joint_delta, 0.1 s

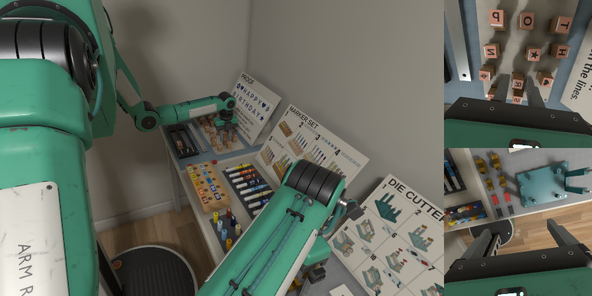R joints -4 60 -5 122 60 -98 31, 405 -424 266, 0 0 -100, 0 -100 0, 110. L joints 16 6 7 74 3 -91 79, 567 349 34, 0 1 -100, 100 -4 0, 32. Torso joints 880. Base. Camera 187 -626 740, 28 76 -59, 94 -34 1

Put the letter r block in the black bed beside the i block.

R499500500500500500500500 L500500500493499509499500 B500500500
